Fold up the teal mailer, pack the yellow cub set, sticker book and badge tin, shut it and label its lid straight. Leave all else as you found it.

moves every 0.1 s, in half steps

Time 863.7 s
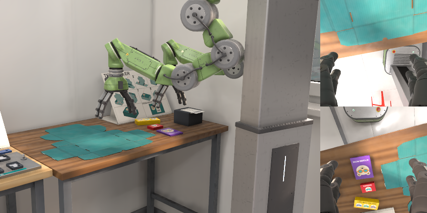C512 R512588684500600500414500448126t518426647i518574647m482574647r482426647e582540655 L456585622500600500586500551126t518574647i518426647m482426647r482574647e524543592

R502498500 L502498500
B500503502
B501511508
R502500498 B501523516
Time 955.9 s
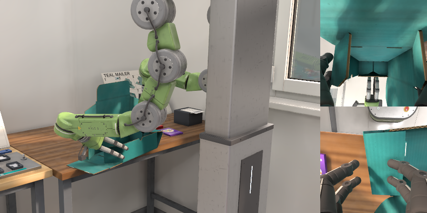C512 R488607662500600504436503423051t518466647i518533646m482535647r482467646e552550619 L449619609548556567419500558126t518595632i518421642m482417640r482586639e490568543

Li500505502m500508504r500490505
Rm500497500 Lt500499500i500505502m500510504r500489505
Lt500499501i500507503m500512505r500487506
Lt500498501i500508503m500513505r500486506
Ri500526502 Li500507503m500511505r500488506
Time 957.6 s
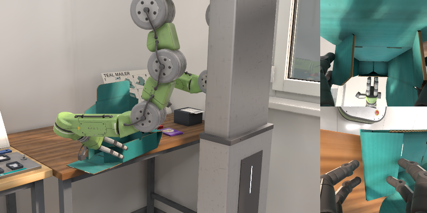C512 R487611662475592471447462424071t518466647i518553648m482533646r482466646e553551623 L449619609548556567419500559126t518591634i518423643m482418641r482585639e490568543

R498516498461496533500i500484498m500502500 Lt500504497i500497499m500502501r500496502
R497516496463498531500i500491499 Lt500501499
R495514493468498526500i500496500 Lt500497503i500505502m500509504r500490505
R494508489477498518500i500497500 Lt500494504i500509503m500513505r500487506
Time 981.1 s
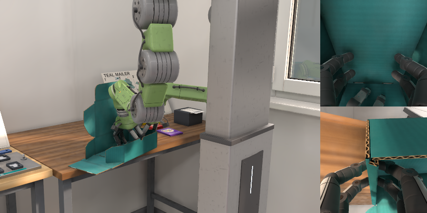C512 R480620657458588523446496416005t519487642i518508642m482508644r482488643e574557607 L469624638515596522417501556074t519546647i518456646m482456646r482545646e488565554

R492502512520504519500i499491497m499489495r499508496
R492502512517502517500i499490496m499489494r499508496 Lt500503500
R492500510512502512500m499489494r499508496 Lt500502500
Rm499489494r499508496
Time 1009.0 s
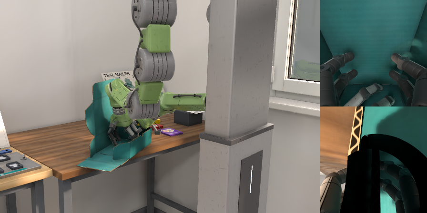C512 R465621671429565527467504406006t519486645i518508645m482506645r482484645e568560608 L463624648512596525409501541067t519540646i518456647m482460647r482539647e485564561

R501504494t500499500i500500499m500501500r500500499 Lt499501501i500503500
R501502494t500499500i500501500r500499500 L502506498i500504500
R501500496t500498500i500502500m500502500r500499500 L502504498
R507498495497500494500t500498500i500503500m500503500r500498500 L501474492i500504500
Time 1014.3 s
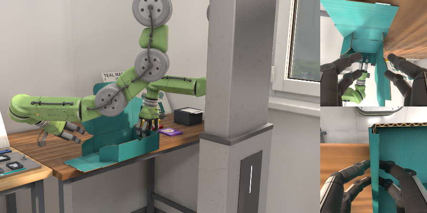C512 R486620653487599502430493429004t519489646i518509645m482509646r482489645e561550614 L418602595555555563424502564049t518533647i518469646m482468646r482531646e460556546

R507502493500504500500 L494500503502502502500t500501500
hold
Lr500501500
hold
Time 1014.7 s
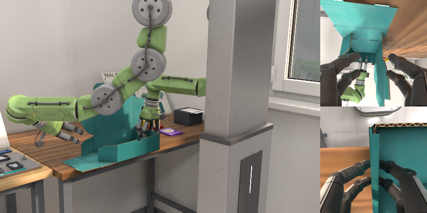C512 R486620652487599503429493430004t519489646i518509646m482509646r482489645e562550613 L417602596555554563424501565052t518534647i518467647m482466647r482533647e458556546

hold
L502498500
L504496499
hold
hold
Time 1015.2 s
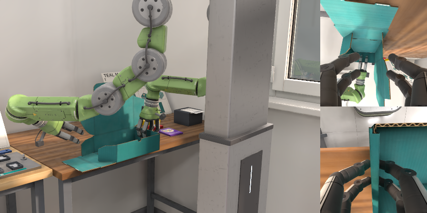C512 R486620652487599503429493430004t519489646i518509646m482509646r482489645e562550613 L417602595555554563424501565052t518534647i518467647m482466647r482534647e459556546

hold
R502504500t500506498i500492497m500490496r500509497 L502506510498500500500
R502506500t500499500i500499500m500499500r500501500 L504512520
Ri500501500m500501500r500499500 L504516524498498500500
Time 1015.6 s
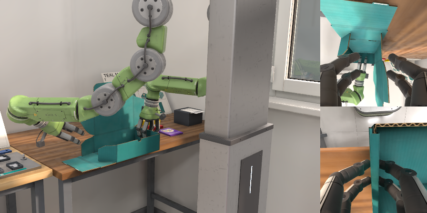C512 R486620652487599503429493430006t519488646i518510646m482510646r482488646e562550613 L418603598555555563424502565052t518534647i518466647m482466647r482534647e458557547

Rt500498500i500502500m500502500r500499500 L504518524498498500500
R502500500t500498500i500502500m500502500r500498500 L503516526498498500500
R502484500t500497500i500503500m500502500r500497500 L504516524498498500500
R506448499502500498500t500491500i500510500m500511500r500490500 L504514524498498500500
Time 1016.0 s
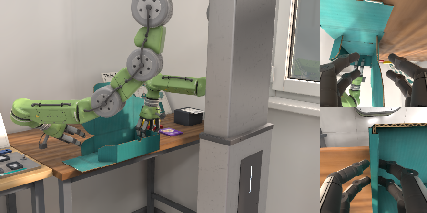C512 R487619652488599503429493430012t519485646i518513646m482513647r482486646e562549613 L418607603555556563423503564052t518534647i518466647m482466647r482534647e458558549

R503418495503500495500t500486500i500515500m500516500r500485500 L504514524498498500500
R484420480505500493500t500482501i500519501m500520500r500481501 L506514523
R461442462505500491500r500486501 L508516523498498500500
R440474448501500492500i500509500 L510516521500498500500
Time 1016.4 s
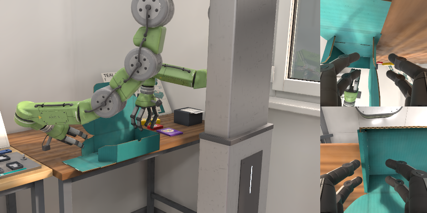C512 R482605646493600506429499430048t519467647i518531647m482532647r482468647e559545614 L419611608554556563423504563052t518534647i518466647m482466647r482534647e458559551

R431504445497500494500i500504500r500497500 L514514520502500498500
R451546462 L519512517503500495500
R476580482 L523510516505500495500
R495592495 L529508513505500495500
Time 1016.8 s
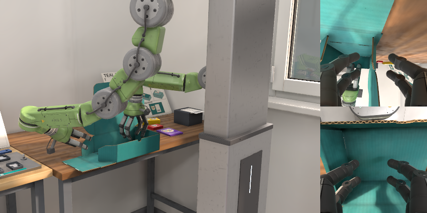C512 R472616639495600505429500430051t519466647i518534647m482534647r482466647e550546617 L422614612556553564423504564052t518534647i518466647m482466647r482534647e459560552

R502586500 L530506511507500495500
R502564502 L528506511507500493500
R503544504 L530508509507502493500
R502526502 L539502493503500493500
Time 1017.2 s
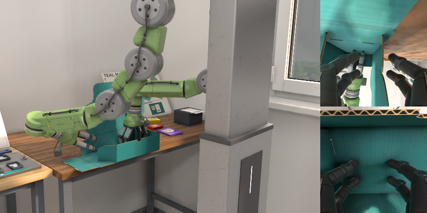C512 R472625640495600505429499430051t519465646i518533646m482534647r482466647e548550617 L429615614559547566424505564052t518534647i518466647m482466647r482534647e461561552

L553500476501498494500
Ri500502501 L563500477507504503500
Rt499502501 L567502490512510512500r500497500
Ri500503502 L567502512511510514500
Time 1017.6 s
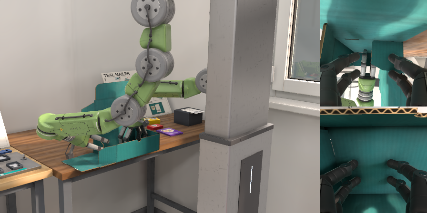C512 R471626639496600505429500430051t519465646i518532645m482534647r482466647e547550618 L440615610559546567425500566052t518534647i518467647m482466647r482538647e474565548

Ri500504502 L563502532505508515500r500494500
L553504547501506518500i500499500r500495500
Rt498502501i500504502 L540504556500504524500
Rt498502501i500504502 L525504550506502535500r500500499
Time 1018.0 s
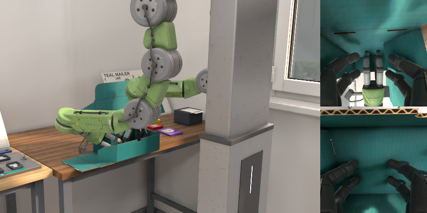C512 R472625640495600504429500430051t519465646i518533646m482534647r482466647e547550618 L452616620553554565429486569052t518534647i518466647m482466647r482532647e485567546

Ri500505503 L513504538515500540500r500502500
Rt498502501 L506504523514500532500
L501502508
Rt499503501i500506502 L490496465489496494500
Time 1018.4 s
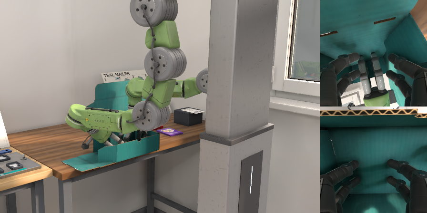C512 R472625640495600504428499430051t518466647i518533646m482534647r482466647e547550618 L453616623543559568434469568052t518534647i518466647m482466647r482534647e492567543

R506526501 L476494425472492479500
L456494412469490483500
Ri500506502 L441496417471492497500
L428498426474496515500
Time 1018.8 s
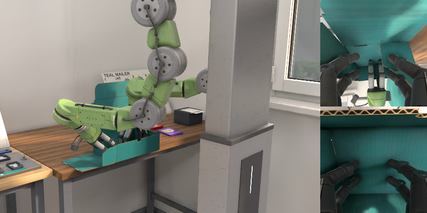C512 R472625640495600504428500430051t518466647i518533646m482534647r482466647e548550618 L445615607544567560428487568052t518534647i518466647m482466647r482534647e489566543

Ri500506502 L419500431476498527500
Rt499502500 L421502433477496532500
Ri500507502 L435504430478496534500
Rt500501500 L487514429475494533500
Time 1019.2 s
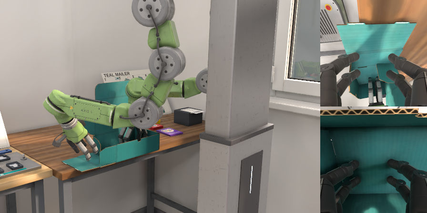C512 R472625640495600504428499430051t518466647i518533646m482534647r482466647e548550618 L429616590523585548429481568052t518534647i518466647m482466647r482534647e488566543

L541520436471492530500
Ri500508502 L568518470472492527500
L563514509476494525500
L530510541485496517500
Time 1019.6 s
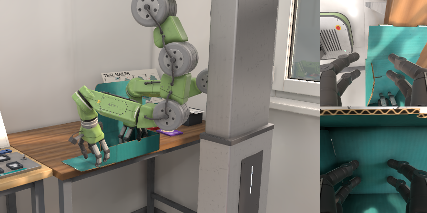C512 R472625640495600504429499430051t518466646i518533646m482534647r482466647e548550618 L441620586504595532429480568052t518534647i518466647m482466647r482534647e507565536

Ri500508502 L496506558491498508500
Ri500508502 L475502567500500500500
L475502567505502493500
L490498569510502488500
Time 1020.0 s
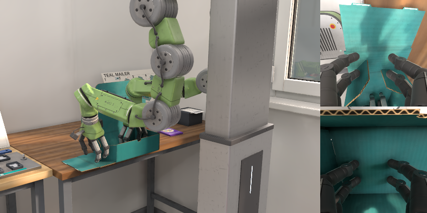C512 R472625640495600504429499430051t518466646i518533646m482534647r482466647e548550618 L437620599505595532429481568052t518534647i518466647m482465647r482534647e500566538

L508494568512504486500
Ri500509502 L527490560509504484500
Rt499501501 L542488551503502481500
L552488540490500479500m500502500
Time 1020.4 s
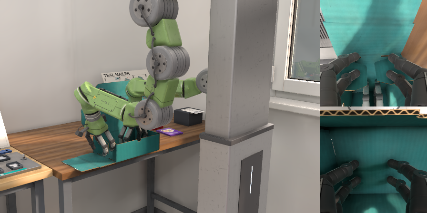C512 R472625640495600504429499430051t518466646i518533646m482534647r482466647e548550618 L444618611517592535429487569052t518534647i518466647m482466647r482534647e494566541

Ri500510502 L558490530480500479500
L550492519469500485500
L535494512462500493500
L516498507473502497500m500498500
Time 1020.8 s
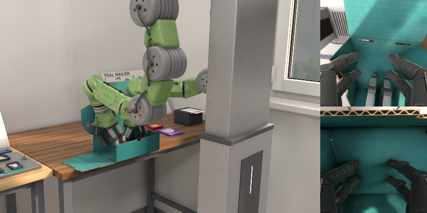C512 R472625640495600504429499430051t518467646i518534646m482534647r482466647e548550618 L454616614525596515428508569052t518534647i518467647m482468647r482534647e489564547

Lr500501500
Ri500510503 L498502500i500499500
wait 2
Rt500500501 Lm500498500
Ri500511502 L498502500
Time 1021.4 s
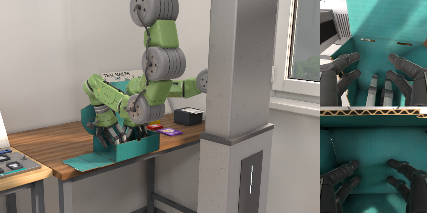C512 R472625640495600504429499430051t518466647i518533647m482534647r482466647e548550618 L454616614526596513429510569051t518534647i518467647m482467647r482534647e487564548

L496504501i500498500
hold
Li500499500
Ri500511502 L498504500
Rt499499501
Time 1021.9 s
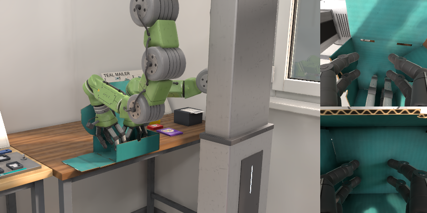C512 R472625640495600504429499430051t519467647i518533647m482534647r482466647e548550618 L454617614526596513429510569053t518534647i518465647m482466647r482534647e487564548

L483502495509500503500t500504500i500496500m500494500r500506500
Ri500512502 L447498477534500508500r500507499
L415496456550502509500i500497500m500493499r500507499
L406494438549504503500r500503500
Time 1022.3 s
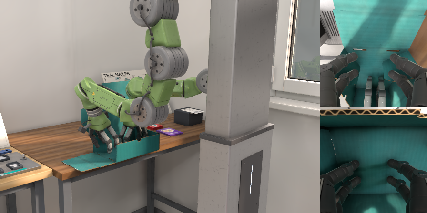C512 R472625640495600504429499430051t518467647i518534647m482534647r482466647e548550618 L444616610522592531429493570059t518538647i518462647m482461647r482539646e491565544

L416496428539500491500m500499500r500499500
L433498422522488476500m500502501
L454500427506476464500
Rt500498501 L479502439490466457500
